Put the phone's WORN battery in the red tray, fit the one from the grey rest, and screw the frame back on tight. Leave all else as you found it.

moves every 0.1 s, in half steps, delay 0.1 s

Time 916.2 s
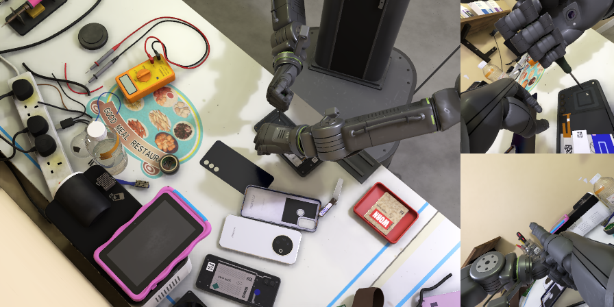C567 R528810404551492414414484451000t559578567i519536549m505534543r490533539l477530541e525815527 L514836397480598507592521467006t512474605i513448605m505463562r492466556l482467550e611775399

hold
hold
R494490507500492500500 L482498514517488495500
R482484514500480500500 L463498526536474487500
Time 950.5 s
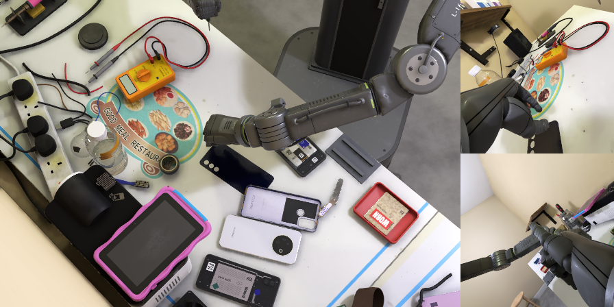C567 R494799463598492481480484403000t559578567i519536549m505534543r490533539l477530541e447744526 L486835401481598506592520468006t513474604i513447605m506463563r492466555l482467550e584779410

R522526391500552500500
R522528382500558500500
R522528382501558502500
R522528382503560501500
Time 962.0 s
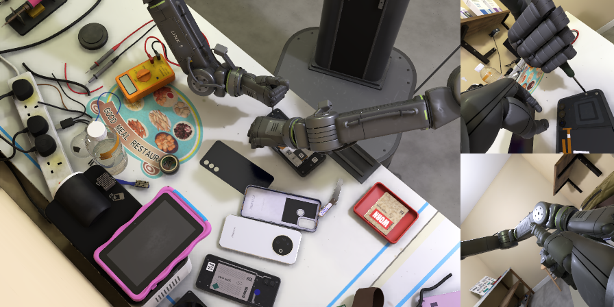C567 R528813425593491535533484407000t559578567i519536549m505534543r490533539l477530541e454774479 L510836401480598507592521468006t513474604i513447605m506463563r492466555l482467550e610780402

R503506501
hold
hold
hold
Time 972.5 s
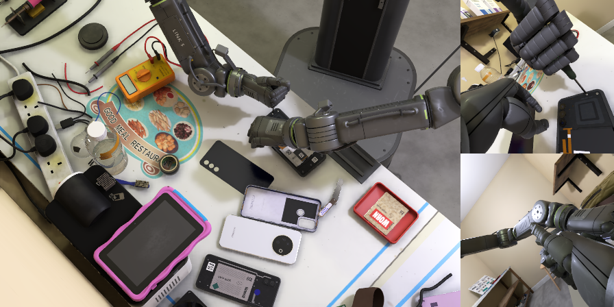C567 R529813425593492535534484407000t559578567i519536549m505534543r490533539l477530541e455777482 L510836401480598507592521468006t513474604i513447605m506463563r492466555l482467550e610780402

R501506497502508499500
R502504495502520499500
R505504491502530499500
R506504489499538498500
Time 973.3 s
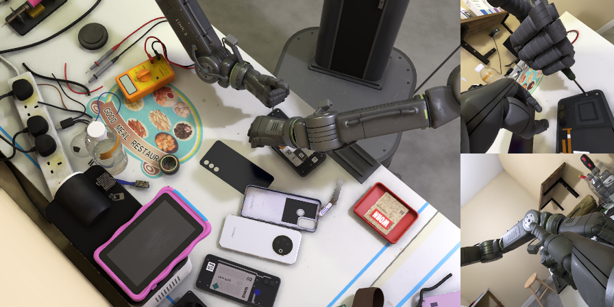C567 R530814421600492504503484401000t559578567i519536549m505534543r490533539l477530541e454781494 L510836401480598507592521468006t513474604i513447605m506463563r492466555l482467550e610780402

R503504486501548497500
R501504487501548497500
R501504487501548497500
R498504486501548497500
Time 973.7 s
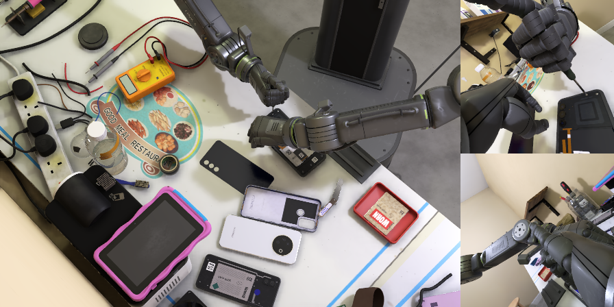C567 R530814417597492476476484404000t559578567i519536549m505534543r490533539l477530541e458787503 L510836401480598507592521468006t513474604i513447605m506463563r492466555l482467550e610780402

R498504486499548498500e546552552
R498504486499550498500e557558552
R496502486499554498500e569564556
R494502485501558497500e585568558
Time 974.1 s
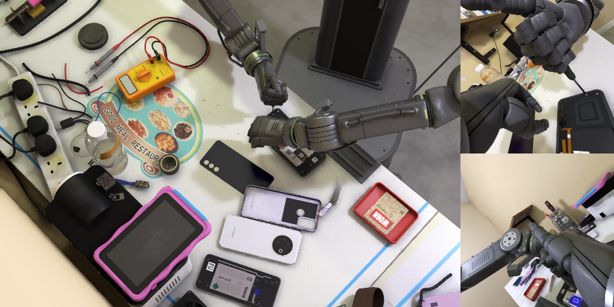C567 R529814413586492450450483415000t559578567i519536549m505534543r490533539l477530541e467797512 L510836401480598507592521468006t513474604i513447605m506463563r492466555l482467550e610780402

R491502484501562497500
R489504485501564497500
R488504486499566498500
R486504488499566498500
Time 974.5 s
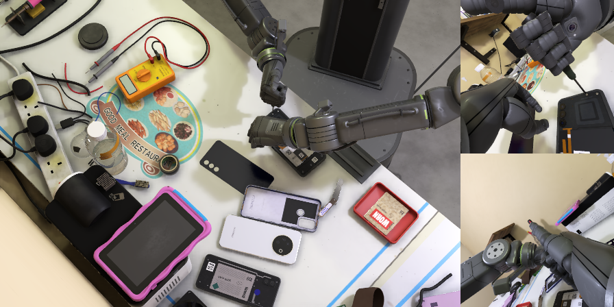C567 R527814410564492423423484438000t559578567i519536549m505534543r490533539l477530541e484808520 L510836401480598507592521468006t513474604i513447605m506463563r492466555l482467550e610780402

R485504489501566497500
R483504490501566497500
R482504493501566497500
R481504495499566498500e608526474
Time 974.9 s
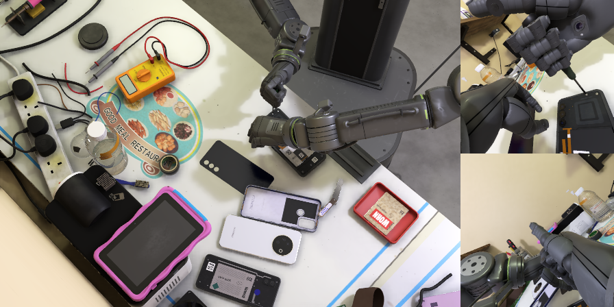C567 R523814407531492405406484471000t559578567i519536549m505534543r490533539l477530541e504815521 L510836401480598507592521468006t513474604i513447605m506463563r492466555l482467550e610780402

R481504497499566498500e594520461
R482504499499566498500e589516454
R482504499499562498500
R483504501499556498500
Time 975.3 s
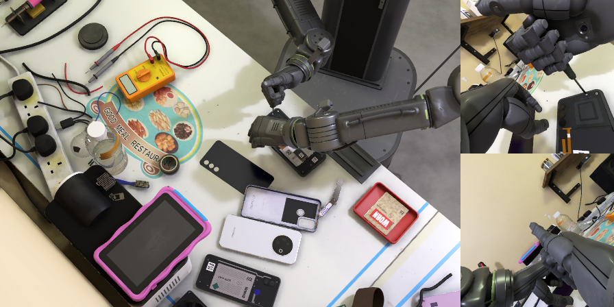C567 R518814406493492401402483508000t559578567i519536549m505534543r490533539l477530541e519818514 L510836401480598507592521468006t513474604i513447605m506463563r492466555l482467550e610780402

R486504504499548498500
R489502505499538498500e539500460
R493498503499524498500e517500469
R496494502
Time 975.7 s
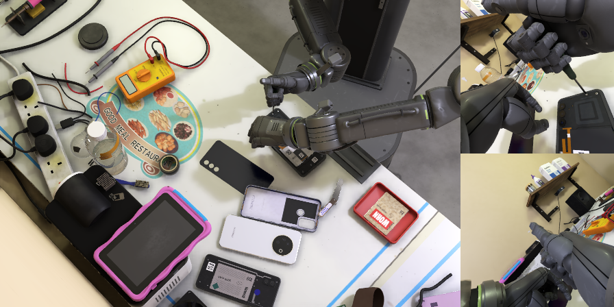C567 R514814406467493406407483534000t559578567i519536549m505534544r490533539l477530541e527818508 L510836401480598507592521468006t513474604i513447605m506463563r492466555l482467550e610780402

R498490501497506499500
R499488503
R501490502
hold
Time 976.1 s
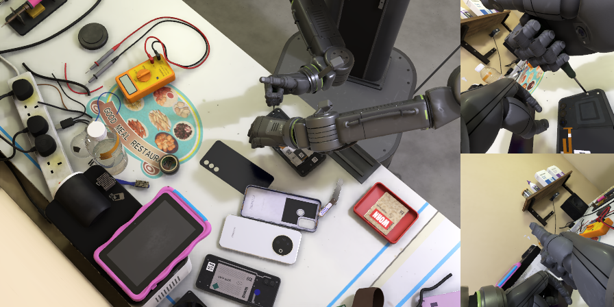C567 R514812406464492407409484537000t559578567i519536549m505534543r490533539l477530541e528818507 L510836401480598507592521468006t513474604i513447605m506463563r492466555l482467550e610780402

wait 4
R499498503
hold
hold
R499500503
hold
hold
R513498501500458500500
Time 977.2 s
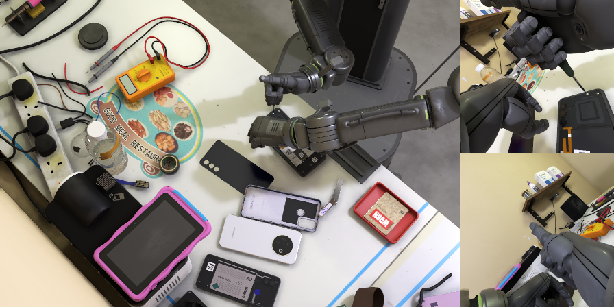C567 R514812406464492407409484537000t559578567i519536549m505534543r490533539l477530541e528818507 L510836401480598507592521468006t513474604i513447605m506463563r492466555l482467550e610780402

R529496503500414500500
R539496510500382500500e324476582
R543496519500372500500e294454563
R541498526500370500500e279430527
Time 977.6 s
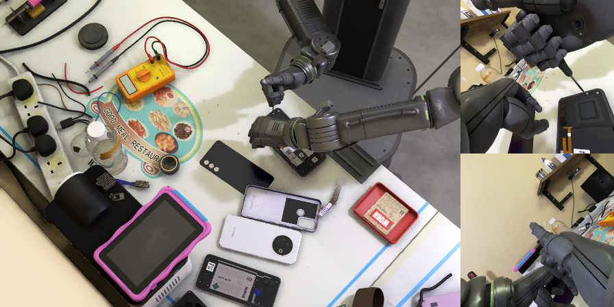C567 R520811406510491401402484491000t559578567i519536549m505534543r490533539l477530541e504815519 L510836401480598507592521468006t513474604i513447605m506463563r492466555l482467550e610780402

R540498529500368500500e280406488
R534500535500368500500e286380445
R523502540503370501500e305360402
R510506546503370503500
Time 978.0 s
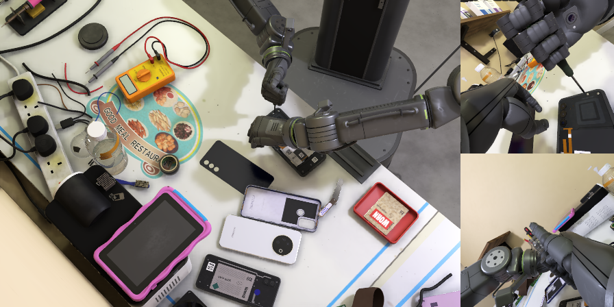C567 R529810411576489436435483426000t559578567i519536549m505534543r490533539l477530541e468798512 L510836401480598507592521468006t513474604i513447605m506463563r492466555l482467550e610780402

R498508546504370505500
R490508548502368506500
R485510547503374507500
R487510536503408507500
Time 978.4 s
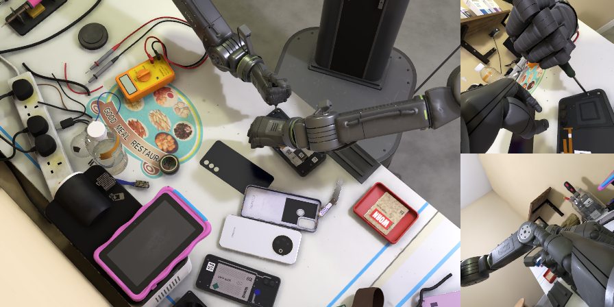C567 R530811421599489505503482402000t559578567i519536549m505534543r490533539l477530541e454779489 L510836401480598507592521468006t513474604i513447605m506463563r492466555l482467550e610780402

R491508521503448507500
R498504510
R502502504
R503504501
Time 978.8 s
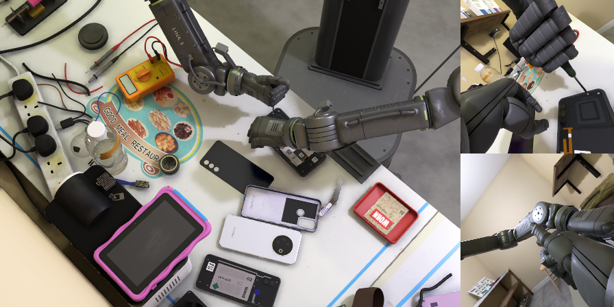C567 R529813425593492535533484407000t559578567i519536549m505534543r490533539l477530541e454777483 L510836401480598507592521468006t513474604i513447605m506463563r492466555l482467550e610780402

hold
hold
hold
hold
hold
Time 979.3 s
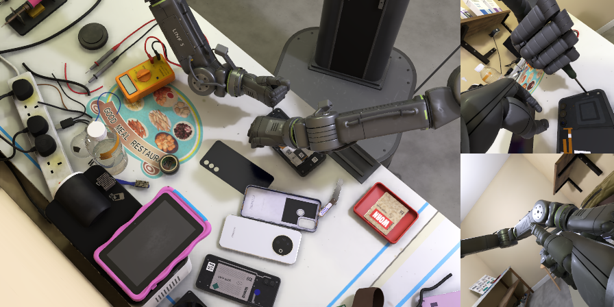C567 R529813425593492535534484407000t559578567i519536549m505534543r490533539l477530541e454777483 L510836401480598507592521468006t513474604i513447605m506463563r492466555l482467550e610780402

R500504500
R500506500500502500500
R501506497502510499500
R504504494502520499500
R505504491501530497500
R506504489501538497500
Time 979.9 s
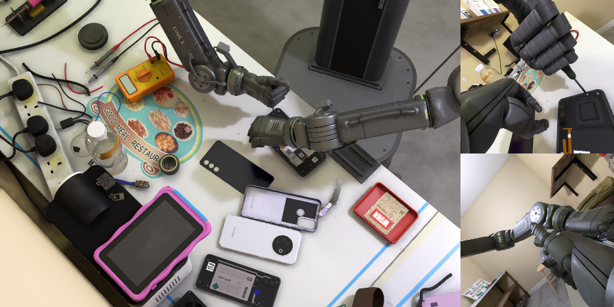C567 R529813424596493526525484405000t559578567i519536549m505534543r490533539l477530541e454778485 L510836401480598507592521468006t513474604i513447605m506463563r492466555l482467550e610780402

R505504487501544497500
R505504487501546497500
R505504487501548497500
R503504486501548497500
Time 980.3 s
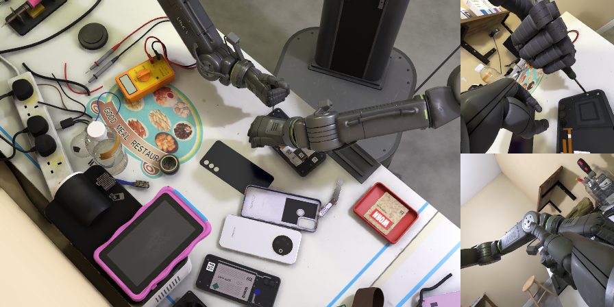C567 R530813421600492501499484401000t559578567i519536549m505534543r490533539l477530541e454781494 L510836401480598507592521468006t513474604i513447605m506463563r492466555l482467550e610780402

R503504486502548499500
R503504486501548497500
R501504487501548497500
R498504486499548498500
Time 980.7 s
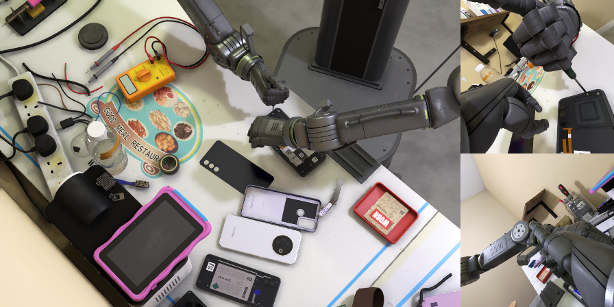C567 R530813417596492473472484405000t559578567i519536549m505534543r490533539l477530541e458787503 L510836401480598507592521468006t513474604i513447605m506463563r492466555l482467550e610780402

R498504486499548498500
R498504486499550498500e557556552
R496504484501554497500
R493504483501558497500
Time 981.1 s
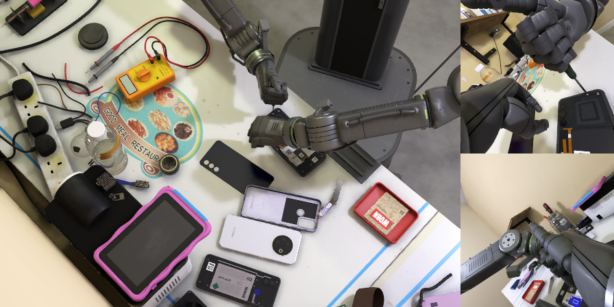C567 R529813413584492447446484417000t559578567i519536549m505534543r490533539l477530541e467796512 L510836401480598507592521468006t513474604i513447605m506463563r492466555l482467550e610780402

R491504484499560498500
R489504485499564498500
R486504486499566498500
R484504487501566497500e614554519
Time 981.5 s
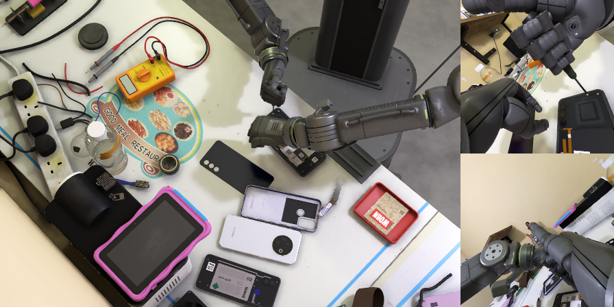C567 R526813409560492420420484442000t559578567i519536549m505534543r490533539l477530541e484808521 L510836401480598507592521468006t513474604i513447605m506463563r492466555l482467550e610780402

R483504490501566497500
R483504490499566498500
R482504493499566498500
R482504494499566498500
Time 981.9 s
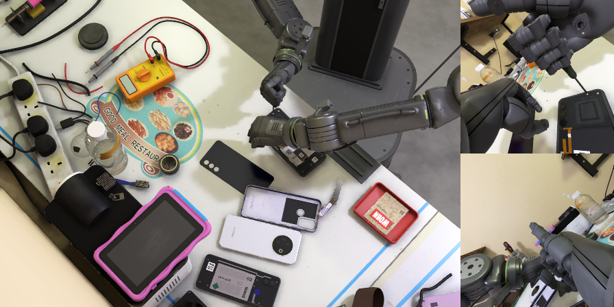C567 R522814407526492404404484476000t559578567i519536549m505534543r490533539l477530541e503815521 L510836401480598507592521468006t513474604i513447605m506463563r492466555l482467550e610780402

R481504495499566498500e597522462
R480504498499566498500e589516454
R480504500499562498500
R481504501499556498500
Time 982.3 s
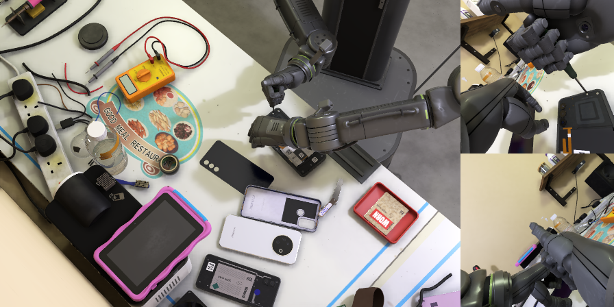C567 R517814406488493401402484513000t559578567i519536549m505534543r490533539l477530541e519818514 L510836401480598507592521468006t513474604i513447605m506463563r492466555l482467550e610780402

R486504504497548499500
R489502505497538499500
R493500503498524501500
R496494502
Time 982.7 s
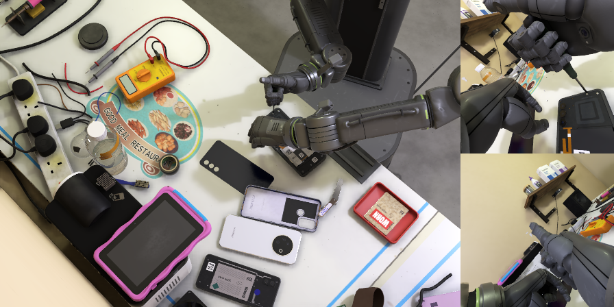C567 R514814406466493406408484535000t559578567i519536549m505534543r490533539l477530541e528818508 L510836401480598507592521468006t513474604i513447605m506463563r492466555l482467550e610780402

R498490501
R498488501
hold
R501494502
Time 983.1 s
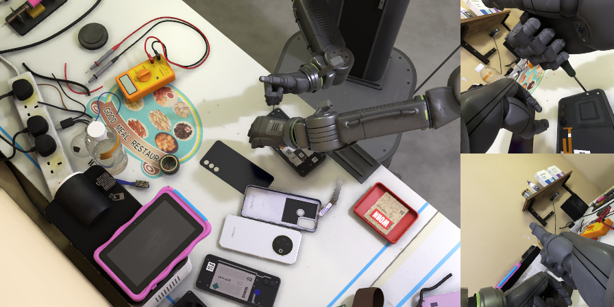C567 R514812406464492407408484537000t559578567i519536549m505534543r490533539l477530541e529818508 L510836401480598507592521468006t513474604i513447605m506463563r492466555l482467550e610780402

hold
hold
hold
R513498501500458500500
R529496501500416500500e371494565
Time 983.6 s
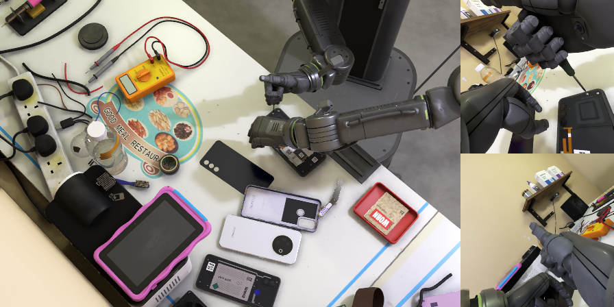C567 R514812406465492407408484536000t559578567i519536549m505534543r490533539l477530541e527818509 L510836401480598507592521468006t513474604i513447605m506463563r492466555l482467550e610780402

R539496510500384500500e310476575
R542498517500372500500e283454556
R541500524500368500500e277428526
R538500529500368500500e280404488
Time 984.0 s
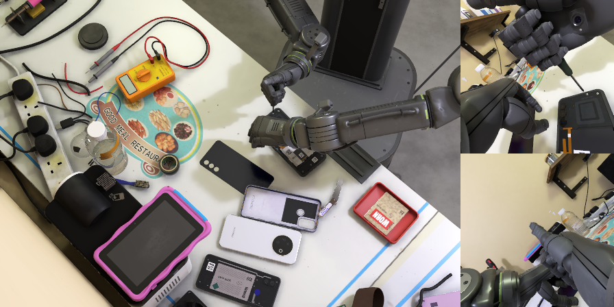C567 R522811407529491405405484473000t559578567i519536549m505534543r490533539l477530541e494812520 L510836401480598507592521468006t513474604i513447605m506463563r492466555l482467550e610780402

R533500536501368502500e288378446
R524502542503370501500e308360405
R510506546503370503500
R498508546504370505500
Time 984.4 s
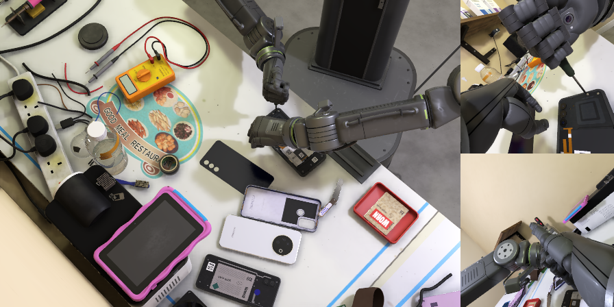C567 R531810414587489452450483415000t559578567i519536549m505534543r490533539l477530541e462792507 L510836401480598507592521468006t513474604i513447605m506463563r492466555l482467550e610780402

R490508548502370506500
R484510546503374507500
R487510536503408507500
R491508519503448507500
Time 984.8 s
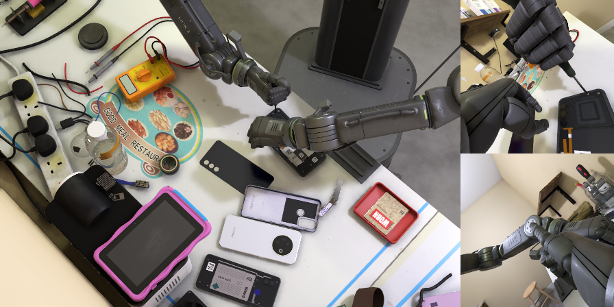C567 R530812423597490521519482403000t559578567i519536549m505534543r490533539l477530541e454778486 L510836401480598507592521468006t513474604i513447605m506463563r492466555l482467550e610780402

R498506510
R502504504
R503504501
hold
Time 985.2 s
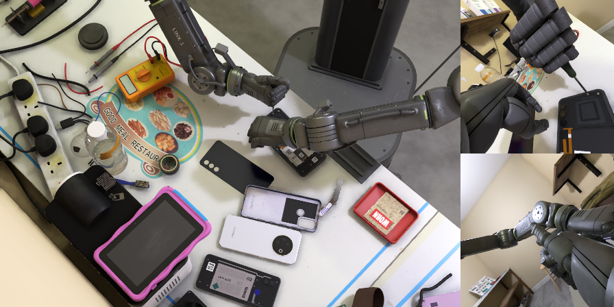C567 R529813425593492535533484407000t559578567i519536549m505534543r490533539l477530541e454777483 L510836401480598507592521468006t513474604i513447605m506463563r492466555l482467550e610780402

R503502501
hold
hold
R500504500
hold
